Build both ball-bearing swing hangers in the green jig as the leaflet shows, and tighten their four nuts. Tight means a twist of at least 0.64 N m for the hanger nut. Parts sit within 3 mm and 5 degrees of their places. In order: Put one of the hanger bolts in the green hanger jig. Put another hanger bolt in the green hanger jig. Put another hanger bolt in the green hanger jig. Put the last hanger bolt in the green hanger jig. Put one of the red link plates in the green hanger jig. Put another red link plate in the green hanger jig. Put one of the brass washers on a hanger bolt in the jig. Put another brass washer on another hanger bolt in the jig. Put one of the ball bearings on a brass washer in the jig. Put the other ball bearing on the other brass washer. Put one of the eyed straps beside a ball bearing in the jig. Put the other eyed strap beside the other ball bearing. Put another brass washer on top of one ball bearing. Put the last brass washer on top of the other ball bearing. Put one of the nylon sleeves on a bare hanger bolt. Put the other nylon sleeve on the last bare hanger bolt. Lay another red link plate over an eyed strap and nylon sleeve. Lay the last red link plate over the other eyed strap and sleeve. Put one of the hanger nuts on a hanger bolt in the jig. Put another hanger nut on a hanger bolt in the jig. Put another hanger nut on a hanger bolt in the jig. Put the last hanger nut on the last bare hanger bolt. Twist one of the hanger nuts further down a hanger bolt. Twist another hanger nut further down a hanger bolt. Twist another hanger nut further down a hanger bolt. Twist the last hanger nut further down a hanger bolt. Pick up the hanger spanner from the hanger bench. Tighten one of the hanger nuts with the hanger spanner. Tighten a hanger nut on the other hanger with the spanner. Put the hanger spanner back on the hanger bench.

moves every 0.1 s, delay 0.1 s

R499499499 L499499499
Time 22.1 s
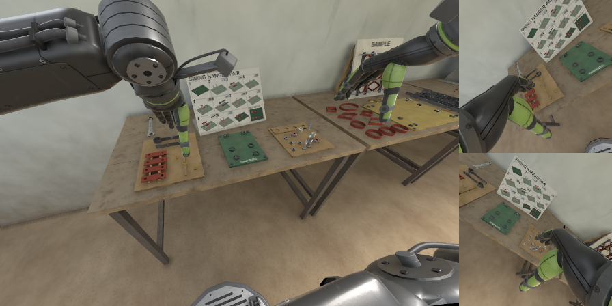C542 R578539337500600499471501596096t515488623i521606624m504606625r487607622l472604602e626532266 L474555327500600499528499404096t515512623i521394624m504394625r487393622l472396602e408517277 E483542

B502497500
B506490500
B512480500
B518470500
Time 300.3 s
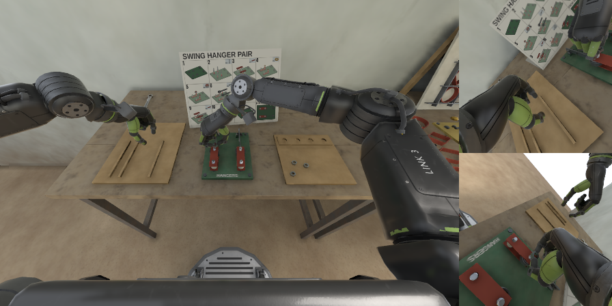C550 R487603344500600500403500475005t518532606i518560608m507544564r490541558l478541552e573547313 L435587342499600499474499404021t515479624i515428625m507456574r490460566l479461559e374535264 E500550

R501500499
hold
hold
R500501500501500500500
R499502500
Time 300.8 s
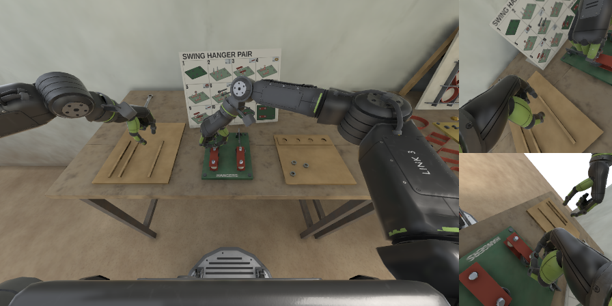C550 R487603344500600500403500474005t518532606i518560608m507544564r490541558l478541552e573548313 L435587342499600499474499404021t515479624i515428625m507456574r490460566l479461559e374535264 E500550

R499503500
R500502500
R500502500
Rt499503499i501495497r500501499
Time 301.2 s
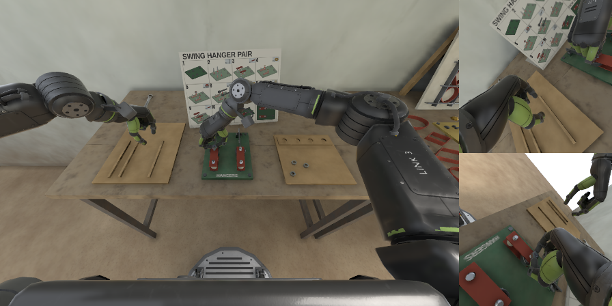C550 R486605344500600501403500474005t518532606i518560608m507544564r490541558l478541552e572549313 L435587342499600499474499404021t515479624i515428625m507456574r490460566l479461559e374535264 E500550

R501501499
hold
hold
R501499499
R501500499
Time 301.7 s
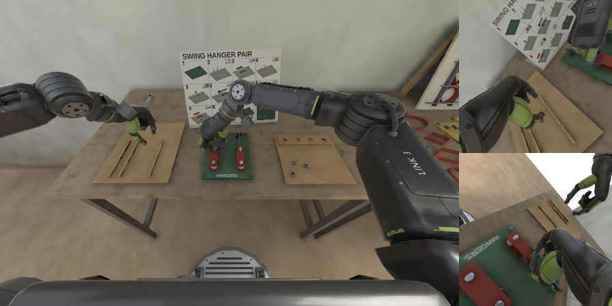C550 R486605344500600501403500474005t517532606i519560607m507544564r490542557l478541552e572549313 L435587342499600499474499404021t515479624i515428625m507456574r490460566l479461559e374535264 E500550

hold
hold
hold
hold
hold
R501500499
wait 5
R501499499500503500500
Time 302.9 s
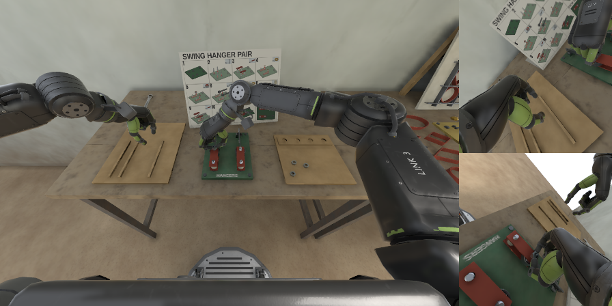C550 R486606344500600501403500474005t517532607i519560607m507544564r490542557l478541552e572549313 L435587342499600499474499404021t515479624i515428625m507456574r490460566l479461559e374535264 E500550

R502499500500517500500
R503499500500533500500e516476495
R503499500500537500500
R503499499500534500500e502459493
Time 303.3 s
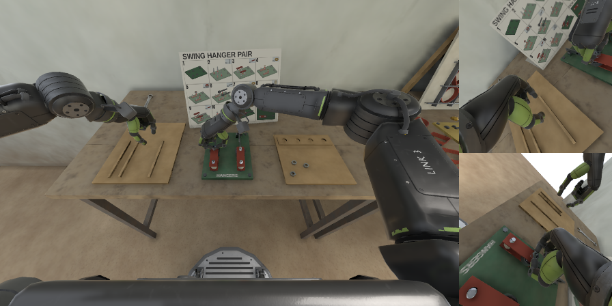C550 R487606344501600500400501506005t517532607i519560607m507544564r490542557l478541552e577541311 L435587342499600499474499404021t515479624i515428625m507456574r490460566l479461559e374535264 E500550

R503499499500532500500
R503499499500529501500
R503500499500528501500e484467493
R503500498500529500500e490486498
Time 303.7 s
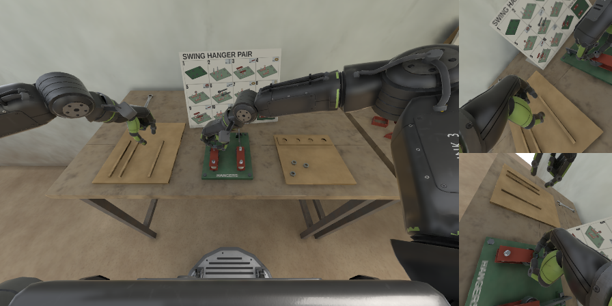C550 R488606345501600500413501550005t517532607i519560607m507544564r490542557l478541552e573523308 L435587343500600499474499404021t515479624i515428625m507456574r490460566l479461559e374535265 E500550

R503500498500533499500e496507504
R503500499500537500500
R503500498500539501500e484510506
R502500497500537500500t500502499i500497499e483513507
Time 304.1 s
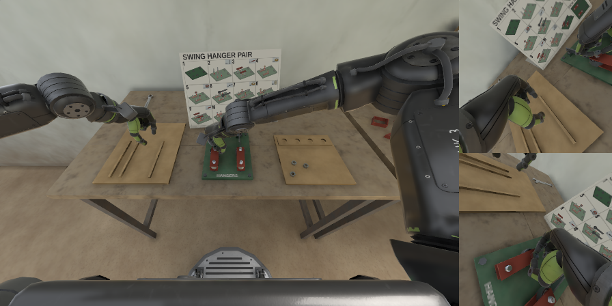C550 R488607344501600499449502586005t517532607i519560607m507544564r490542557l478541552e569526310 L435587343499600499474499404021t515479624i515428625m507456574r490460566l479461559e374535265 E500550

R501499498500523500500t500501500i500499500
Rt500499500i500501500
Rt500496501i500503500
Rt500495500i500505499
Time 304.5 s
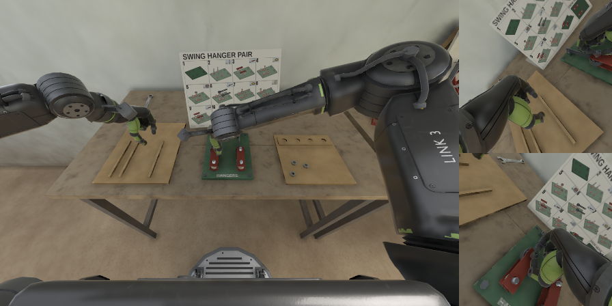C550 R489606344501600499474501597006t517531607i518561607m507544564r490542557l478541552e567528311 L435587343500600499474499404021t515479624i515428625m507456574r490460566l479461559e374535265 E500550

Ri500504500
Rm500500502r500499502l500499501
Ri499502501m500499506r500499504l500500503
R501499499m500499507l500499504
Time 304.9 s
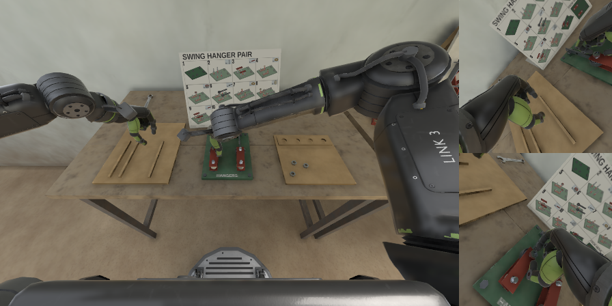C550 R489606344501600499474502597013t517527607i518566607m507544566r490541559l478541553e566528311 L435587343499600499474499404021t515479624i515428625m507456574r490460566l479461559e374535265 E500550

Rm500500506l500499502
Rm500500505r500500502l500500502
Rr500500502l500500502
hold
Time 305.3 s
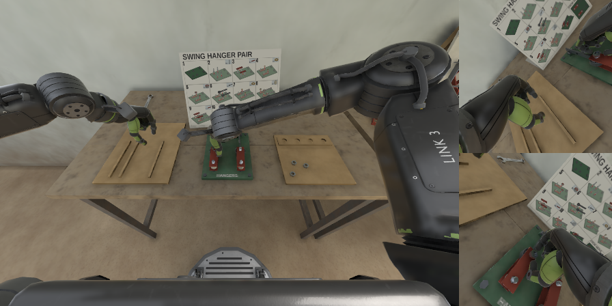C550 R489607344501600499474502597013t517527607i517567608m507543574r490541563l478540557e566528311 L435587343499600499474499404021t515479624i515428625m507456574r490460566l479461559e374535265 E500550

Rr500500502
Rr500500502l501500501
R502496499t500499499i500502500r500500502l501500501
R505485498
R512477497t500499500r500499501l500499501
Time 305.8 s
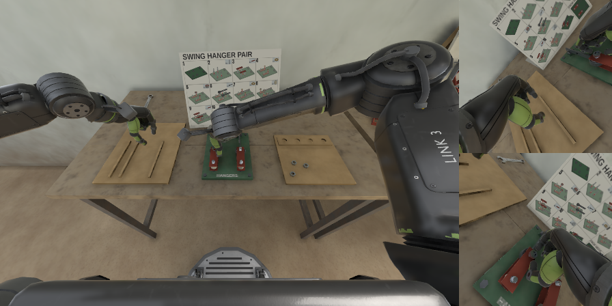C550 R490603343501600499474502597015t517526606i517569608m507543574r490541565l478540558e568527310 L435587342500600499474499404021t515479624i515428625m507456574r490460566l479461559e374535264 E500550

R530482495r500499501
R547493492e543493486
R555499492l501500501e549496482
R555501492e549500479
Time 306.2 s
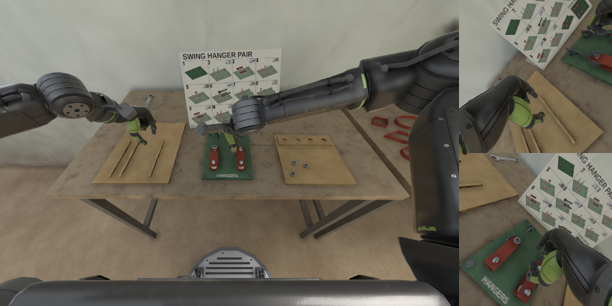C550 R510600341501600499474501597015t517526607i517569608m507543574r490540566l479539559e585523304 L435587343499600499474499404021t515479624i515428625m507456574r490460566l479461559e374535265 E500550

R554502492e548503476
R554503491e548506472
R553504491e546508469
R553506491e544511465
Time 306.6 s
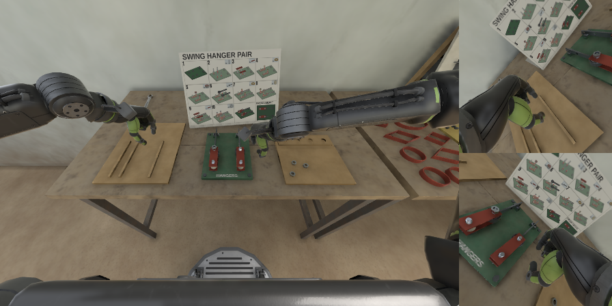C550 R533602337501600499474501596016t517525607i517569608m507543574r490540566l479539560e606526292 L435587343500600499474499404021t515479624i515428625m507456574r490460566l479461559e374535264 E500550

R554507492e543516461
R553509492e541526459
R551509492e535528458
R546511493e530529459
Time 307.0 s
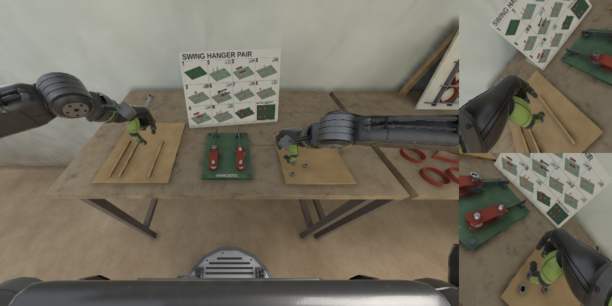C550 R555605334501600499474501597016t517525607i517569608m507543574r490540566l479539560e623535274 L435587343499600499474499404021t515479624i515428625m507456574r490460566l479461559e374535265 E500550

R532514495e517521473
R517515497
R506508499
R501502499
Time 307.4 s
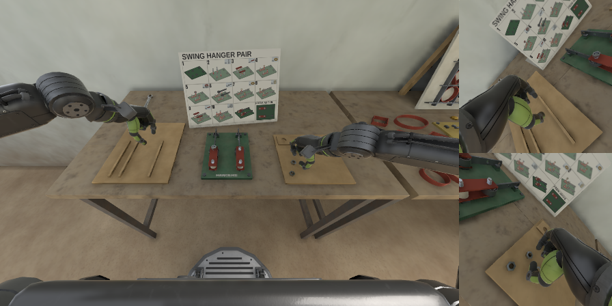C550 R562610334501600499474501596016t517525607i517569608m507543574r490540566l479539560e628542266 L435587343499600499474499404021t515479624i515428625m507456574r490460566l479461559e374535265 E500550

hold
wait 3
R499498500
hold
hold
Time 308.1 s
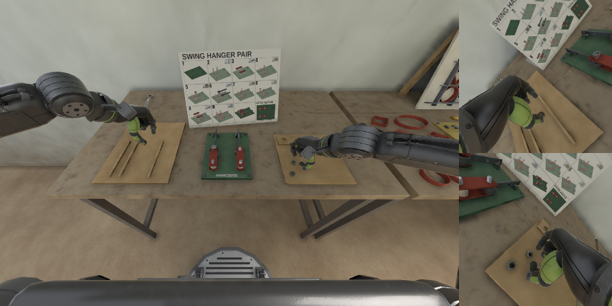C550 R562610334501600499474501596016t517525607i517569608m507543574r490540566l479539560e628542267 L435587343499600499474499404021t515479624i515428625m507456574r490460566l479461559e374535265 E500550

hold
R500498499500494500500
R499497500500487500500
R500497500500480500500
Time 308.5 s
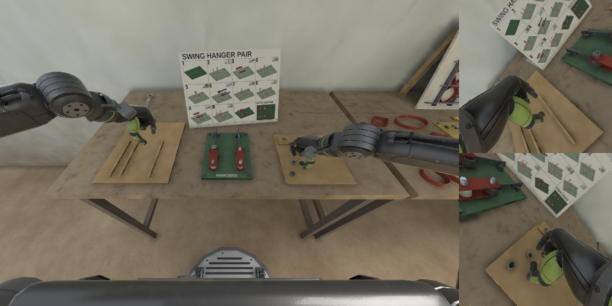C550 R562610334501600499465502594016t517525607i517569608m507543574r490540566l479539560e629542266 L435587343499600499474499404021t515479624i515428625m507456574r490460566l479461559e374535265 E500550

R500497499500475500500e503504493
R500497500500471500500 Le501496500
R500497501500468500500
R500496501500466500500e498508507
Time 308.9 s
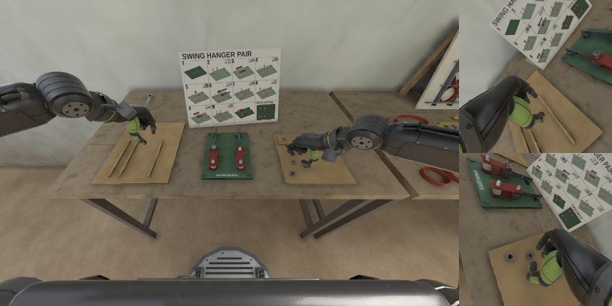C550 R562609334502600499430502571016t517525607i517569608m507543574r490540566l479539560e629542265 L435587343499600500474499404021t515479624i515428625m507456574r490460566l479461559e374534265 E500550

R499497501500464500500
R499497501500463501500
R498496501501463501500
R498496500501464500500
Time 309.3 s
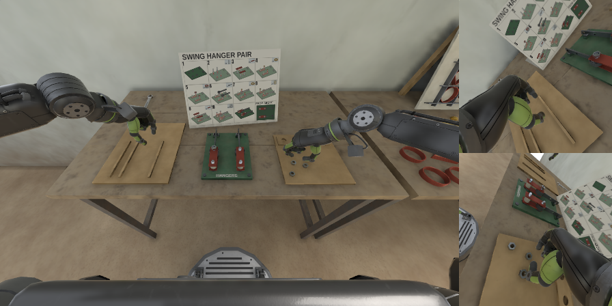C550 R561608335501600500403501525016t517525607i517569608m507543574r490540566l479539560e626546271 L435587343499600499474499404021t515479624i515428625m507456574r490460566l479461559e374534265 E500550

R499496500500465500500
R500497501500471500500
R500498501500477500500e488497518
R499504500500484500500
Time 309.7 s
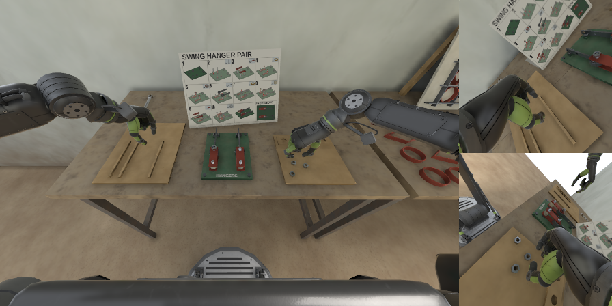C550 R561607336500600501403500477016t517525607i517569608m507543574r490540566l479539560e621546280 L435587343499600499474499404021t515479624i515428625m507456574r490460566l479461559e374534264 E500550

R499510500500491500500
R500509499
hold
R501500499
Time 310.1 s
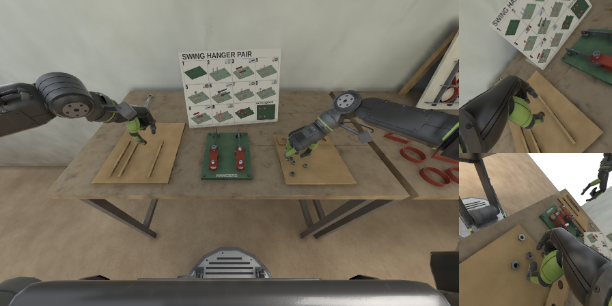C550 R561610336500600500404500473016t517525607i517569608m507543574r490540566l479539560e620547283 L435587343499600499474499404021t515479624i515428625m507456574r490460566l479461559e374534264 E500550

hold
R500499499
hold
R500502498
R499509496501502499500
R498514496
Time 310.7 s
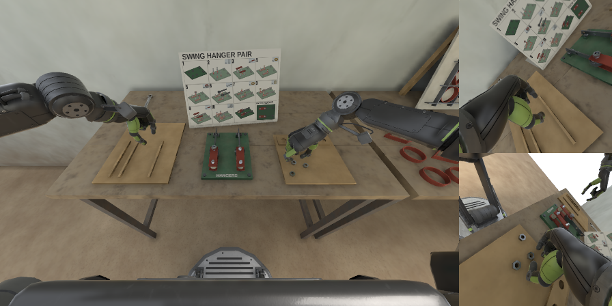C550 R560613335501600501403501474016t517525607i517569608m507543574r490540566l479539560e620548282 L435587343499600499474499404021t515479624i515428625m507456574r490460566l479461559e374534264 E500550

R498514497500502500500
R499509498
R500504499500500500500
hold
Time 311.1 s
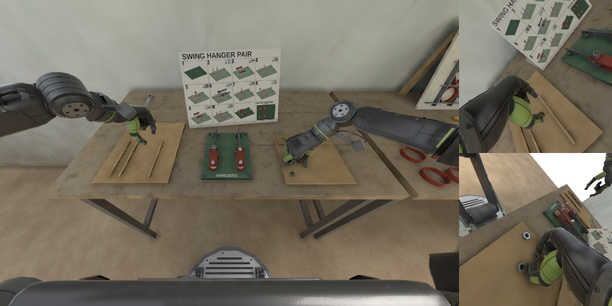C550 R560617335500600501403501475015t517525607i518569607m507543574r490540566l479539560e620549282 L435587343499600499474499404021t515479624i515428625m507456574r490460566l479461559e374534264 E500550

hold
Rt500505500i500496501
hold
Ri500496501
R501500499i500495501
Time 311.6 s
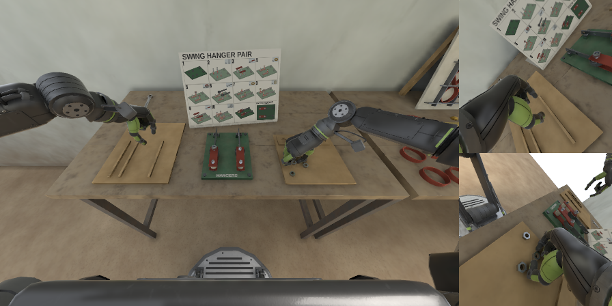C550 R560617335500600501403501475009t517530607i518565608m507543574r490540566l479539560e620550282 L435587343499600499474499404021t515479624i515428625m507456574r490460566l479461559e374534265 E500550

Rt500501500
Rt500501499i500495500
Rt500502500i500495500
Rt500503500i500495500
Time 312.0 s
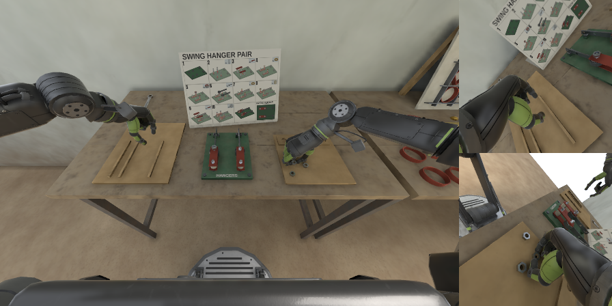C550 R560616335500600501403501475006t517531606i518561608m507543574r490540566l479539560e620550282 L435587343499600499474499404021t515479624i515428625m507456574r490460566l479461559e374534265 E500550

Rt500501499i500499499l500500499
Rt501503498i501497498m500500497r500500497l500500497
R501499499
R501496499t501504499i501496499m500500497r500500497
R500492499t500503499m500500497r500500497l501501498
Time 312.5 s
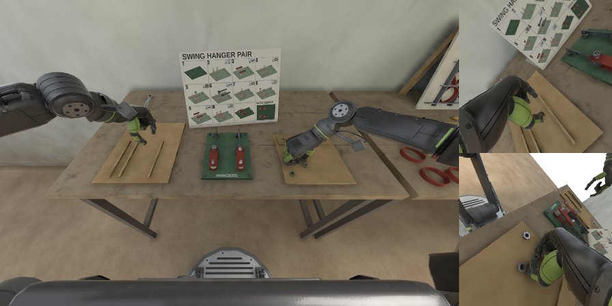C550 R560616335501600501403501475005t518532606i518560608m507543571r490540563l479539557e620549282 L435587343499600499474499404021t515479624i515428625m507456574r490460566l479461559e374534264 E500550

R500488499m500500497l501501498
R500489499m500500497r500500497l501501498
R500493499m500500497r500500497l500500498
hold
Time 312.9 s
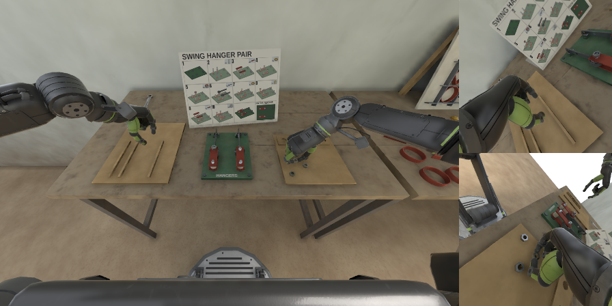C550 R560613335501600501403501475004t518532606i519560608m507543568r490540560l479540554e621548281 L435587343499600499474499404021t515479624i515428625m507456574r490460566l479461559e374534264 E500550

Rm500500497r500501498l500500498
hold
R496496499500498500500
R485489498500494500500
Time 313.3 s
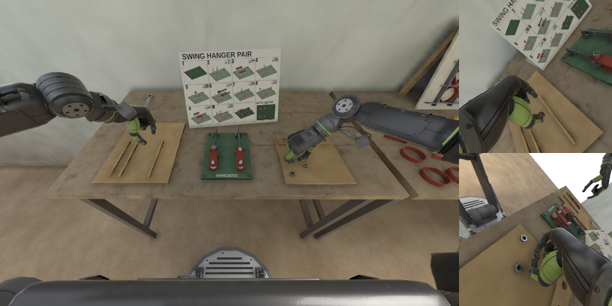C550 R560612334501600501403501475004t518532606i519560608m507543565r490541558l479540553e620548282 L435587343499600499474499404021t515479624i515428625m507456574r490460566l479461559e374534264 E500550

R473483497500489500500i500495498m500501500r500501499l500501499e487491516
R460483496500484500500e479489524
R452484495500481500500e471492531
R450485495500479500500e465493533
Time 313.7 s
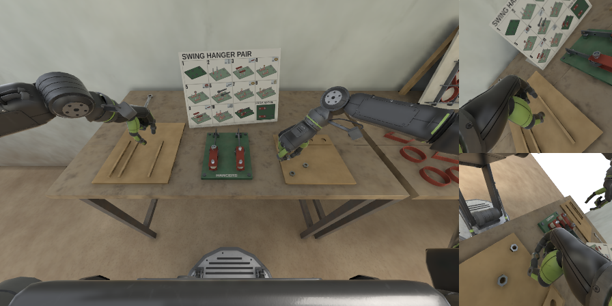C550 R544605333500600501412501453005t518532606i518560608m507544565r490542557l478541552e611544292 L435587343499600499474499404021t515479624i515428625m507456574r490460566l479461559e374534264 E500550

R450487495500479500500e461493532
R449490494500479500500
R449491494500479501500
R449494495500479501500e450499526
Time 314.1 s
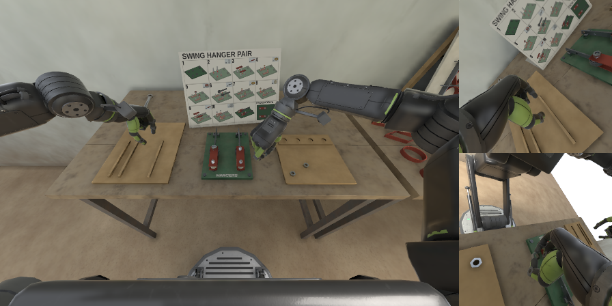C550 R524601331500600501428501430005t518532606i518560608m507544565r490542557l478541552e593543305 L435587343499600499474499404021t515479624i515428625m507456574r490460566l479461559e374534264 E500550

R448496495500479500500e445499523
R449497495500478500500e442502519
R450497494500479500500e441504514
R453497495501481500500e441503509
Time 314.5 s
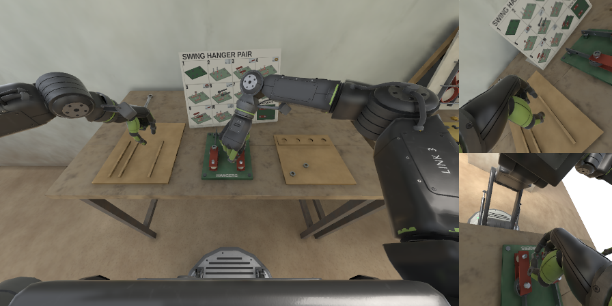C550 R499600329499600500458500409005t518532606i518560608m507544565r490542557l478541552e569543314 L435587342499600499474499404021t515479624i515428625m507456574r490460566l479461559e374534264 E500550

R462501496501484501500e449505505
R477508497500490501500e468507501
R491511498500495500500e483506500
R498506499
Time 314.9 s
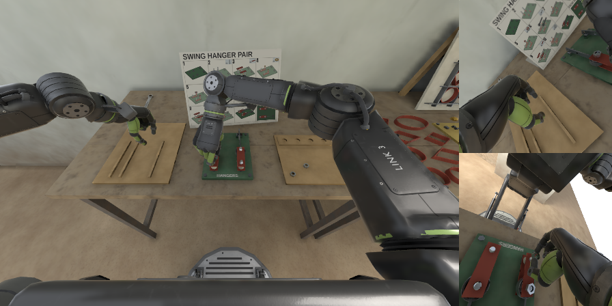C550 R487602328499600500473499404005t518532606i518560608m507544565r490542557l478541552e554546315 L435587342500600499474499404021t515479624i515428625m507456574r490460566l479461559e375534264 E500550

R500501499
hold
hold
hold
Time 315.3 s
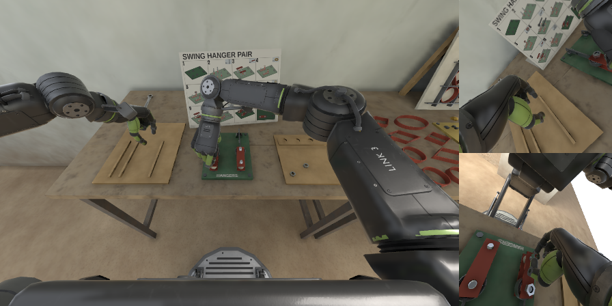C550 R487603328499600500474500403005t518532606i518560608m507544565r490542557l478541552e553546315 L435587342499600499474499404021t515479624i515428625m507456574r490460566l479461559e374534264 E500550

R502499499
R503499499
hold
hold
hold
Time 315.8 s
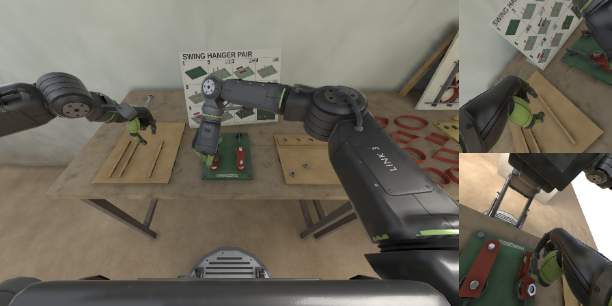C550 R487603328499600500474500403005t518532606i518560608m507544565r490542557l478541552e553546315 L435587342499600499474499404021t515479624i515428625m507456574r490460566l479461559e374534264 E500550

R500501499
R500503499
R500503499
R500502499
R500502498
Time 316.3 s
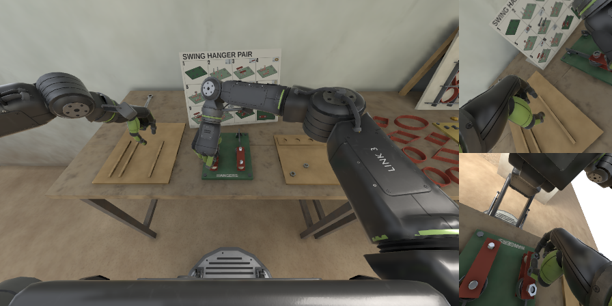C550 R487604328499600500474500403005t518532606i518560608m507544565r490542557l478541552e553547315 L435587342499600499474499404021t515479624i515428625m507456574r490460566l479461559e374534264 E500550

R501502498
hold
R501500499
hold
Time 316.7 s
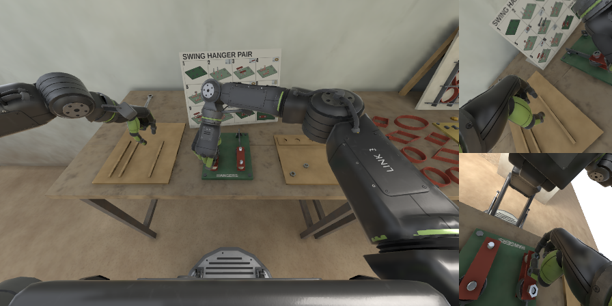C550 R487605328499600500474500403005t518532607i518560608m507544565r490542557l478541552e553547315 L435587342499600499474499404021t515479624i515428625m507456574r490460566l479461559e374534264 E500550

R501499499
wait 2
R501500499
Rt499502499i501495497
hold
R501500499
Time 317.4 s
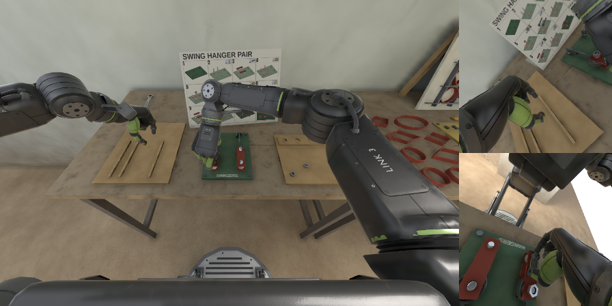C550 R486606328499600500474500403005t518532607i518560608m507544565r490542557l478541552e553548315 L435587342499600499474499404021t515479624i515428625m507456574r490460566l479461559e374534264 E500550

hold
hold
R502500499
hold
R501500499
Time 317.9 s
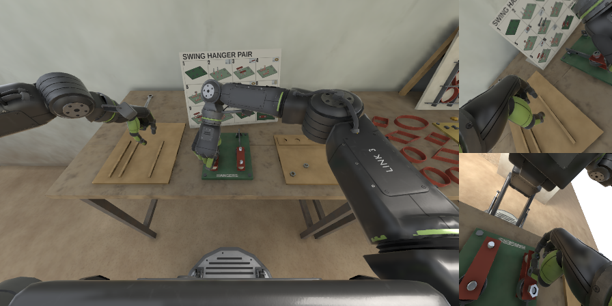C550 R487606328499600500474500403005t517532607i518560608m507544565r490542557l478541552e553548315 L435587342499600499474499404021t515479624i515428625m507456574r490460566l479461559e374534264 E500550

hold
hold
hold
R501499499501503500500
R501499499501517500500
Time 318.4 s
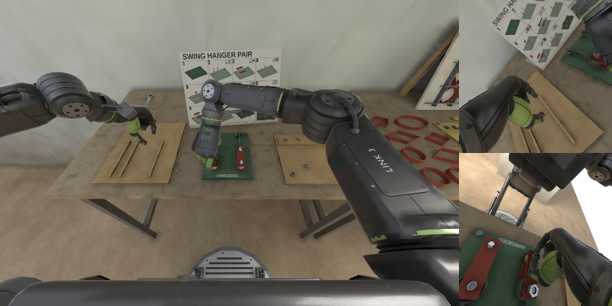C550 R487606328499600500472500404005t517532607i518560608m507544565r490542557l478541552e553548315 L435587342499600499474499404021t515479624i515428625m507456574r490460566l479461559e375534264 E500550

R501499500500533500500e531495499
R502499501500540501500
R502499500500541501500
R501500500500542501500e533486494
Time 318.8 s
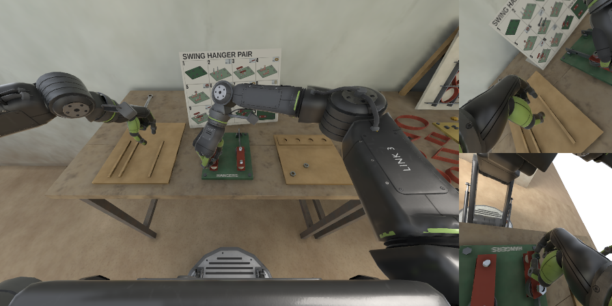C550 R487606328500600501427500432005t517532607i518560608m507544565r490542557l478541552e568545314 L435587342499600499474499404021t515479624i515428625m507456574r490460566l479461559e374534264 E500550

R501500501500542500500
R502500501500542500500
R503500500501542501500e514463489
R503500500501539501500
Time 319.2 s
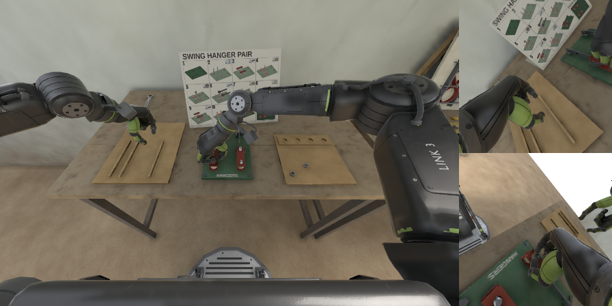C550 R487606329501600500402501481005t517532607i518560608m507544565r490542557l478541552e577533310 L435587343499600499474499404021t515479624i515428625m507456574r490460566l479461559e374534264 E500550

R502500500500536501500e479441485
R502500500500526500500t500501499i500497499
R503499500t500499500i500501500
R503499500500502500500t500497500i500502500
